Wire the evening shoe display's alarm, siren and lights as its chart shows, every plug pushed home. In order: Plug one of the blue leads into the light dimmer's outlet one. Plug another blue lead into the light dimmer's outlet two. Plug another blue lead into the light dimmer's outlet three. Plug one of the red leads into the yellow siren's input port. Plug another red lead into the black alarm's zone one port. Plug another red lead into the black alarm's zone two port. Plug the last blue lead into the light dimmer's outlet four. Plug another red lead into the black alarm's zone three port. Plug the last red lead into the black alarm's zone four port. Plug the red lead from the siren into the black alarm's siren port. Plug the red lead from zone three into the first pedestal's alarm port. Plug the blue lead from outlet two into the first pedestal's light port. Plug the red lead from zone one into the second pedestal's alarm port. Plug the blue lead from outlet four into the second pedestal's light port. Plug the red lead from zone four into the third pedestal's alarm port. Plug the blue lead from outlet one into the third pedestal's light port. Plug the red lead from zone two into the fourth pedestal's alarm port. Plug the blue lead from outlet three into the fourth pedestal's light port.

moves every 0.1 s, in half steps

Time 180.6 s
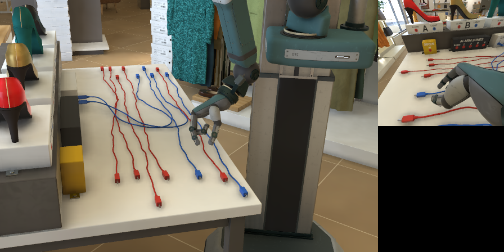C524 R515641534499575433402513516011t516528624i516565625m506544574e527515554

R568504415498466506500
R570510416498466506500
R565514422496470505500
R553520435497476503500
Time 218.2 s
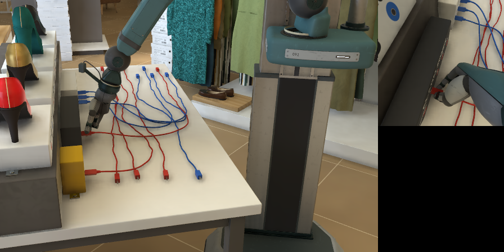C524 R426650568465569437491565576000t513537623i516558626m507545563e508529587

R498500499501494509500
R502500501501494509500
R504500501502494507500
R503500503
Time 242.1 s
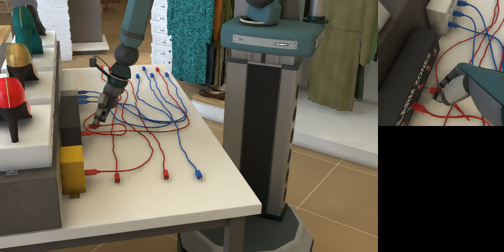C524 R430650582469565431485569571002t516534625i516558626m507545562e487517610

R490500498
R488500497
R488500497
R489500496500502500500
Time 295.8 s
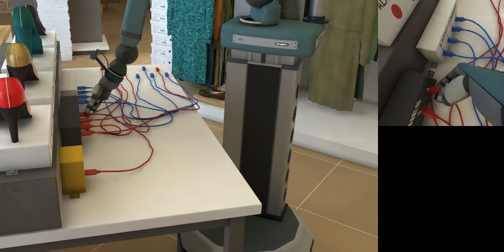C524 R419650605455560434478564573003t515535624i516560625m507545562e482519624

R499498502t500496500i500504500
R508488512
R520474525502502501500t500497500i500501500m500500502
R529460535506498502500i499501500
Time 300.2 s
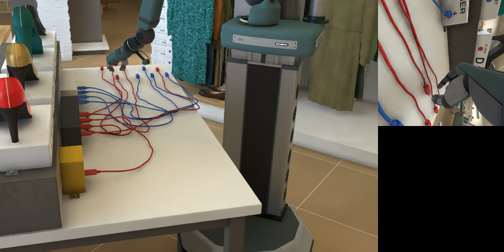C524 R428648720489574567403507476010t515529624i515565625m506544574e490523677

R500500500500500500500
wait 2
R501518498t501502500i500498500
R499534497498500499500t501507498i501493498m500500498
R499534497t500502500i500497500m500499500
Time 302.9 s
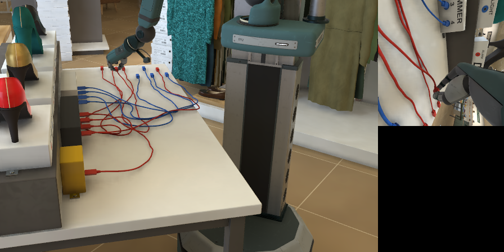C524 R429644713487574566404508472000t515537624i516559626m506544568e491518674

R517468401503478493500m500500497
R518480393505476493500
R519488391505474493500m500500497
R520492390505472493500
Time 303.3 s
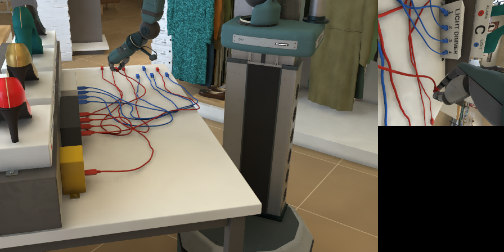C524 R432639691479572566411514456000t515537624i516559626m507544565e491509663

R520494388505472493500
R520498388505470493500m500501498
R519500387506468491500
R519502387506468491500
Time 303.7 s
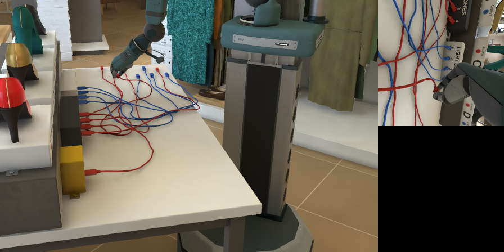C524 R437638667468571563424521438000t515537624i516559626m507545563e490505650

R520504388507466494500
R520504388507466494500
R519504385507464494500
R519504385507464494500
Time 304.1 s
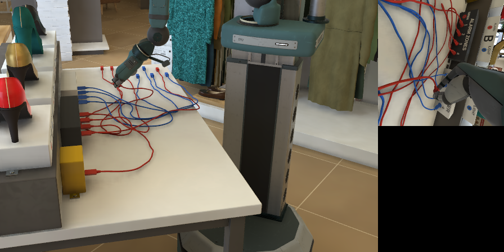C524 R441639643456569557444528422000t515537624i516559626m507545562e490504637

R520504388509464495500
R520504388509464495500
R520504388508464497500
R520502388508464497500
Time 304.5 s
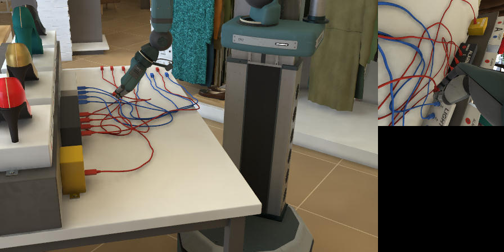C524 R444639619444567548468535412000t515537624i516559626m507545562e492504622

R521502386508464497500
R521504386508464497500
R523504387508464497500
R521504386508466497500
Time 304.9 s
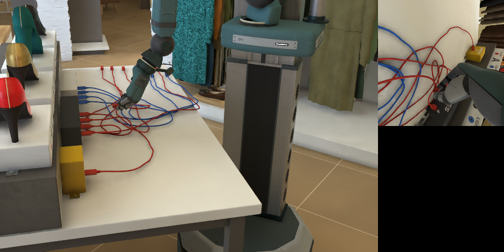C524 R448640595434566535493542409000t515537624i516559626m507545562e496504609

R521504386507466498500
R519504387506468500500
R514508387506470500500
R506512386505472498500
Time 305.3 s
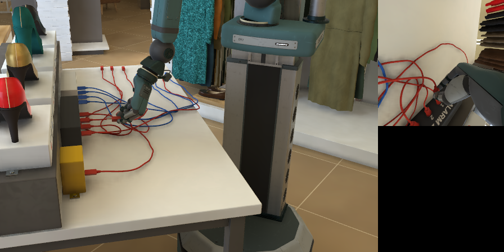C524 R451641571427565522515547413000t515537624i516559626m507545562e501506597

R494518395505478498500
R478524425504486500500
R469526453
R471522476
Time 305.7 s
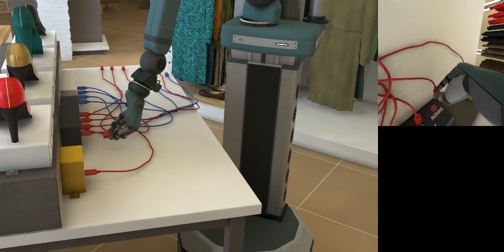C524 R447646555426565516525550417000t514537624i516559626m507545562e501514589

R477514487
R485508494
R493504497
R498502499
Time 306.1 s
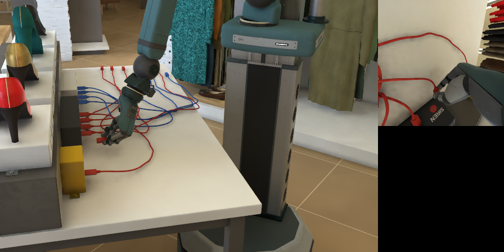C524 R443648553425565516525550417000t514537624i516559626m507545562e500517589

hold
R500500500500500500500
hold
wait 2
R491502507498504499500
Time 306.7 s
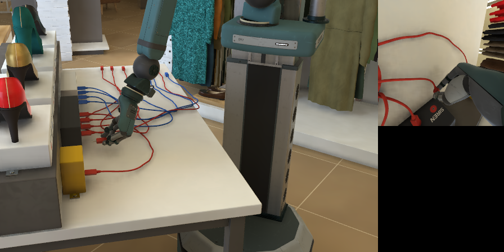C524 R443648553425565516525550417000t514537624i516559626m507545562e500517589

R482504514496508499500
R481504516496508499500
R485504511497506501500
R491502507497504501500
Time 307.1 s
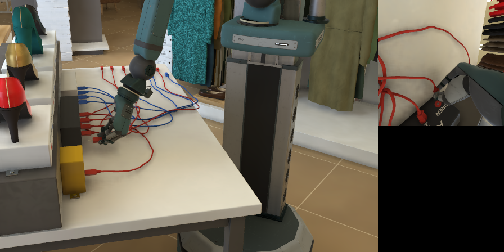C524 R439649556427565519520548415000t514537624i516559626m507545562e498518590

R493500506
hold
hold
hold
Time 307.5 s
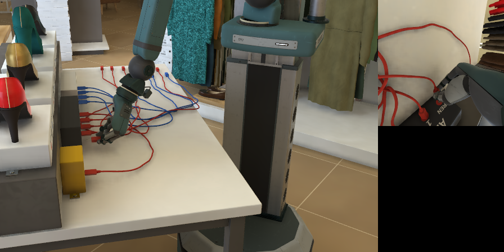C524 R438649556427565520519548414000t514537624i516559626m507545562e497519591

R496502499501500498500
R491502496501502496500
R489502496
R489500496
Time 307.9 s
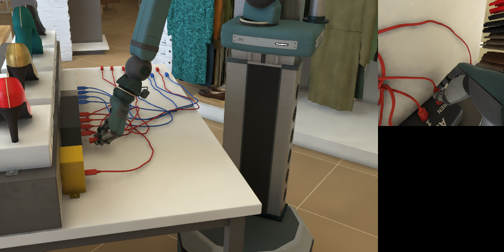C524 R437650556428566521519548414000t514537624i516559626m507545562e497519591

R491500496
R491500496502498501500
R490500498
R490500498t504518494
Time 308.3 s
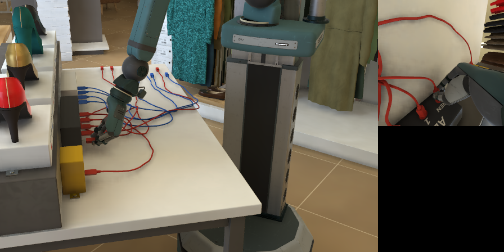C524 R435650555427566521519549415000t514537624i516559626m507545562e496520591

hold
hold
hold
hold
hold
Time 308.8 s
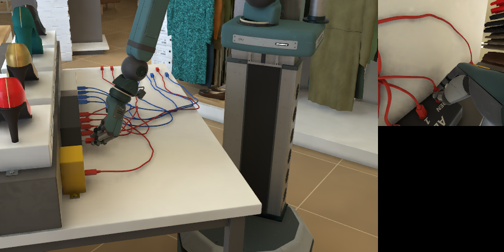C524 R434650555427566521520549415000t515537625i516559626m507545562e496520591

hold
R492498499503498499500t503521492i504479492
R486498497504496500500t504529487i506472487m500500501
R483498495504496500500t503530486i505471486
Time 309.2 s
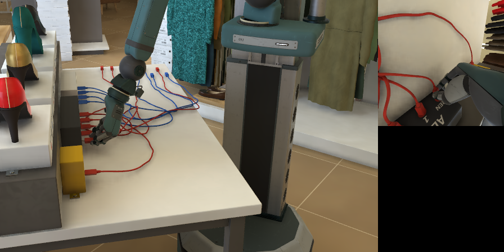C524 R433650555427565521521551416000t516537624i517558626m507545563e496521591

R482500497507496498500
R480498496505496498500
R480498496504496500500
R480498496
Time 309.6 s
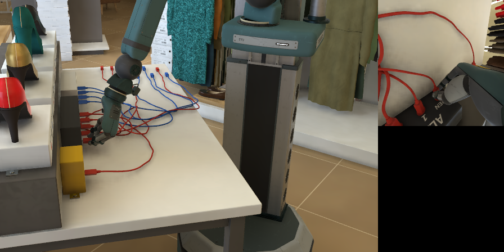C524 R432649554428566522525554419000t517537624i516558626m507545563e496521591

R480500496
R483500500502498501500
hold
R484500498497502503500
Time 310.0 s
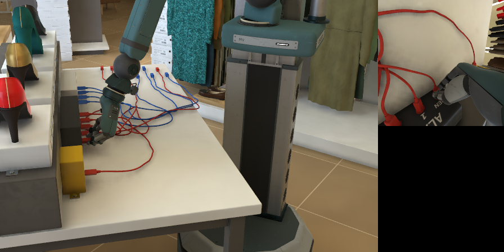C524 R431649554428566522526555420000t517538624i516559626m507545563e495522591

R486500497492506503500
R493500497492506503500
R498502499492506503500
R502502501492506503500
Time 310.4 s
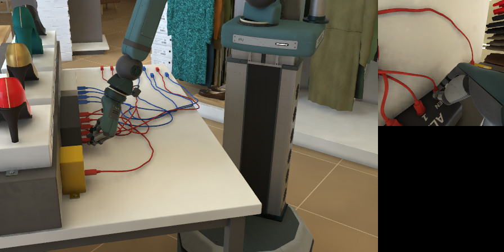C524 R432650555428566522521551416000t515537624i516558626m507545563e495521591

R504502500495504502500
R502502501496504500500
R502502501497502501500
hold
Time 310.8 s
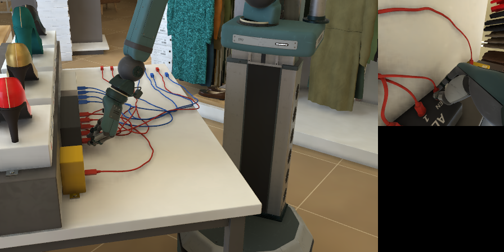C524 R432650555427565521519549415000t514537624i516558626m507545563e495521591

hold
R500500500t504523491i504478491
R498500499t501508498i501492498
Rt500499500i500501500
R501498498t500497500i499503500
R512486496500498500500t500496499i499505499
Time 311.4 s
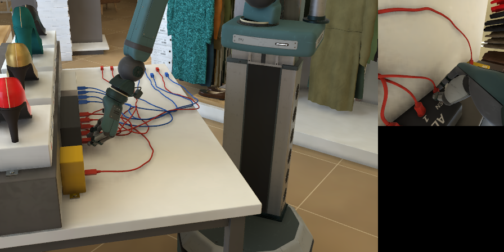C524 R432650554427565521519549415004t514534625i516560626m507545563e496521591

R527472496500496500500t500493499i499507499m500498503
R537460510i499504500m500499504
R533454530498502499500t501497500i500501500m500499507
R516466562498512499500m500500506
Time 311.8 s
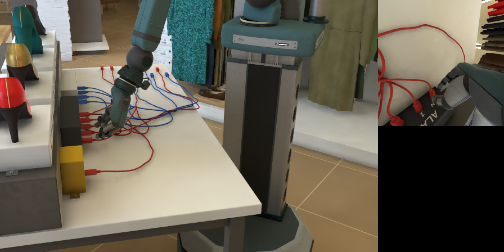C524 R439642557427565520520548415012t515528624i515566625m507543568e500512593

R501484591496520500500
R491496604496524500500
R486500606496526500500m499500502
R484500607495526502500
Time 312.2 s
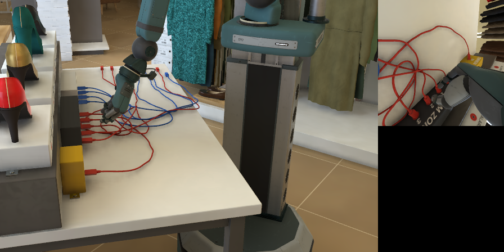C524 R438640577431566530505545411011t515529624i515565625m507543572e497507602

R483500609495528502500m500500502
R483502609495528502500
R485502610495528502500
R485502610495530502500
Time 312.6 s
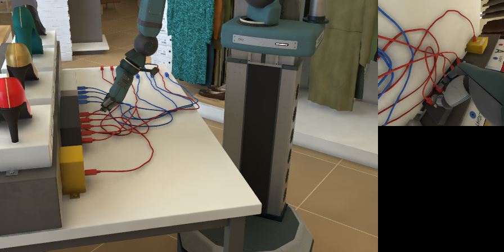C524 R435640601437567541485541410011t515529624i515565625m507543574e493506613

R484500607494530504500
R484502607494530504500
R485502610494530504500
R485500610494530504500
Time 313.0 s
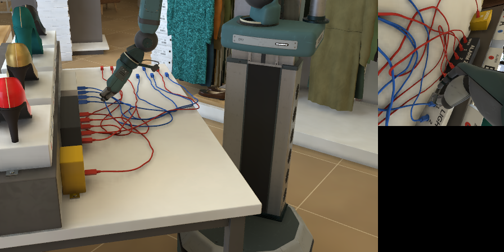C524 R432640624446567551464536414011t515529624i515565625m507543574e489506626

R485500610494532504500
R485500610494532504500
R485500610495530507500
R485500610495530507500
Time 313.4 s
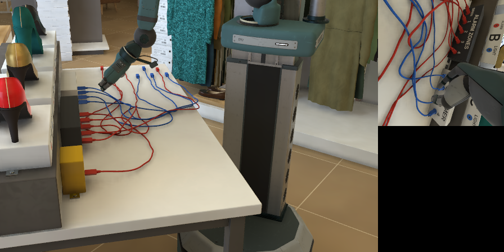C524 R429640647457568559444531423011t515529624i515565625m507543574e487508639

R485502608495530507500
R485502608495528507500
R487500609496528505500
R487498611495528507500
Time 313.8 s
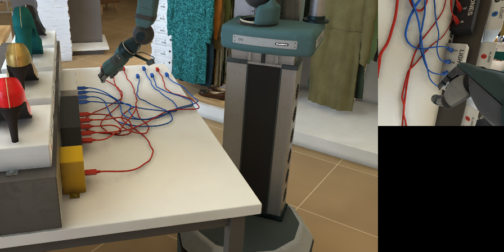C524 R426641670467569565427525436011t515529624i515565625m507543574e487510651

R487500609495528507500
R487502609495526507500
R487500609497526507500
R487500609497524507500
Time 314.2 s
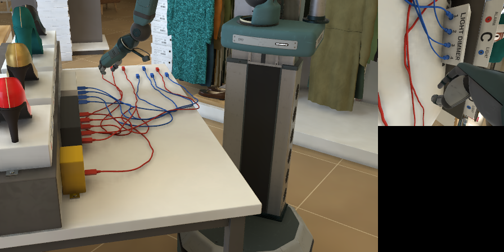C524 R424641693477570568414519452011t515529624i515565625m507543574e488514663

R488502607498522506500
R486500606498522506500
R488500607497522507500
R488502607497520507500
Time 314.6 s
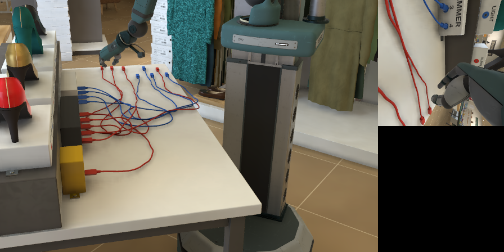C524 R421641717486571569407514467011t515529624i515565625m507543574e490519674

R488502607498520506500
R488506607498518506500
R488512603500516506500
R491518584500514506500
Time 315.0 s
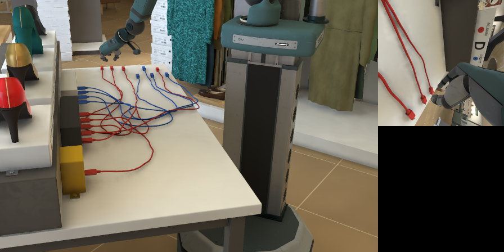C524 R418643740493572569402509480011t515529624i515565625m507543574e492528683

R495522562500510504500
R497522542501506503500
R499520525499504502500
R499512514
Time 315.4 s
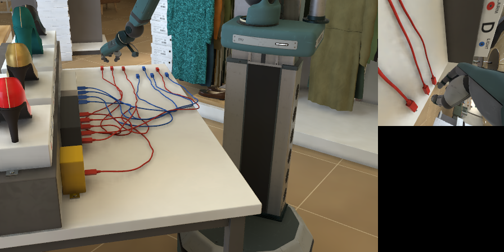C524 R417648750496572569401507486011t515529624i515565625m507543574e492536688

R500506506
R499502502
hold
hold
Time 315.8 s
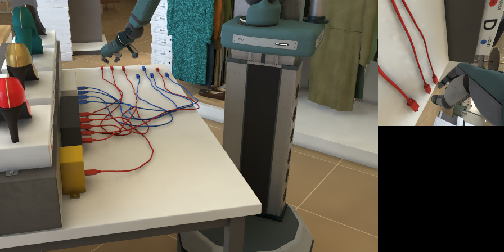C524 R417649751496572569401507486011t515529624i515565625m507543574e492538688

R500500500500500500500
R501502498
R500516496
R498532495498500499500
R500532496
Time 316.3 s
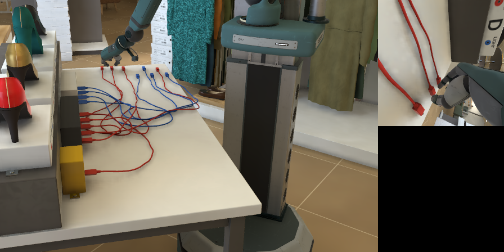C524 R417653751496572569401507487011t515529624i515565625m507543574e491541688

R499522497
R501514498
R500508500
R500504500
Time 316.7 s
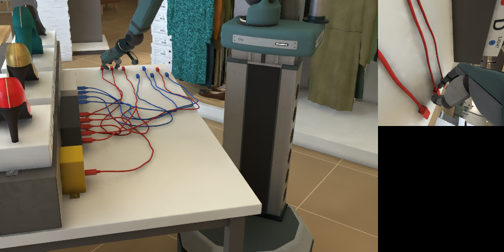C524 R417656750496572569401507486011t515529624i515565625m507543574e491544688

hold
hold
Rt500504500i500496500
hold
Ri501495500
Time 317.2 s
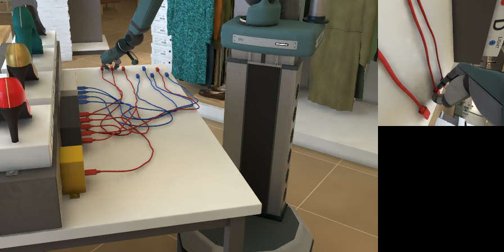C524 R417656750496572569401507486006t515532624i515562625m507543574e491544688

Rt500503500i501495500
Rt500503500i501495500
Rt500503500i501495500
Rt500501500i500497499
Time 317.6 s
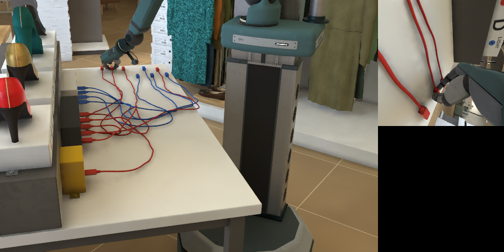C524 R417656750496572569401507486003t515534624i516559626m507543574e491544688

Rt500508498i501491497m500500498
Rt501514495i502485494m500500497
Rt501511496i502489496m500500497
R500490500t501505498i501494498m500500497
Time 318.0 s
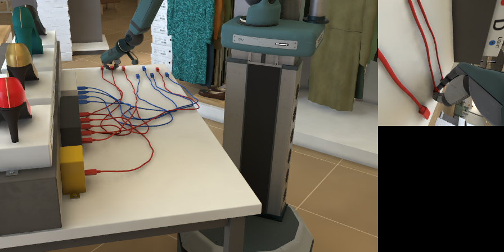C524 R417656750496572569401507486001t515535624i516558625m507543571e491544688

R500470500m500500497
R502446490m500500497
R504430474500498500500m500500497
R507426455500494500500t501507498m500500497
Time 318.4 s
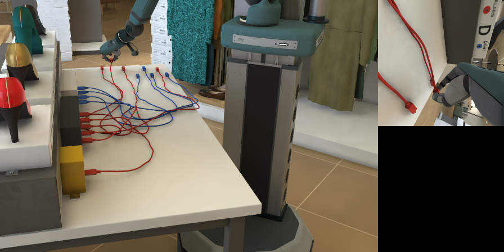C524 R418644746494572569401507485002t515534624i516558625m507544567e492534686

R510426435501492498500t501509497i502492497m500500497
R512430421499490497500t501511497i502490496m500500497
R513436413499488497500t501512497i502488496
R515448407500486496500t501513496i501487495m500501498
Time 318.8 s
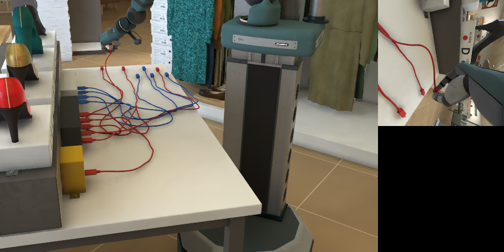C524 R420629729490572568403508477001t516535624i516558625m507544564e495515678

R517456401501484496500t501515495i502485494
R517464397501484498500
R516472394499484497500t502515495i503484494
R515482392499482497500
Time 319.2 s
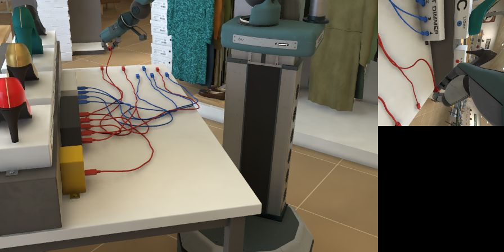C524 R424622706482572567407510465001t515535624i516557625m507545563e498503667

R515488392501480498500
R515492390501480498500
R516494388499478497500
R516496388501478496500
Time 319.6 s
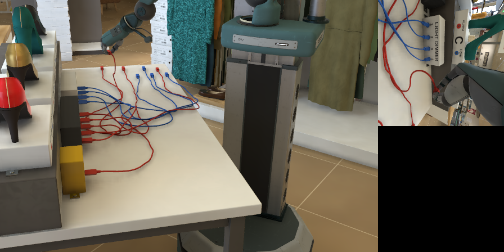C524 R427620683473572564414512451001t515535624i517557625m507545563e499496657

R517498391501478498500
R515498390501476498500
R516498388501476498500
R516498388501476498500
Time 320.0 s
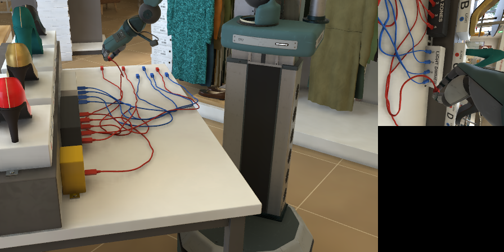C524 R430619659463572559424513437001t515535624i517557625m507545563e500493646

R516498388501474496500
R516498388501474496500
R516498388501474498500
R517498386501472498500
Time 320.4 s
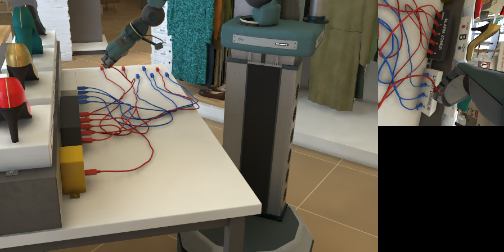C524 R434619636453571552438516423001t515535624i517557625m507545563e502491635

R517496386501472498500
R517496386501472498500
R516498388501472498500
R516498388501472498500
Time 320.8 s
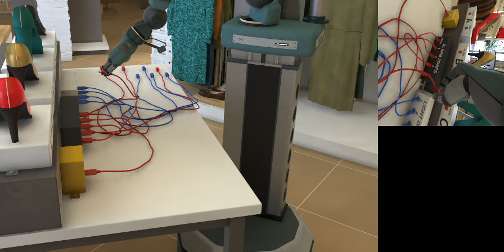C524 R437618612444571543455518412001t515535624i517557625m507545563e504490625

R519498387501474498500
R519498387500474500500
R517498386500474500500
R517498386503474499500
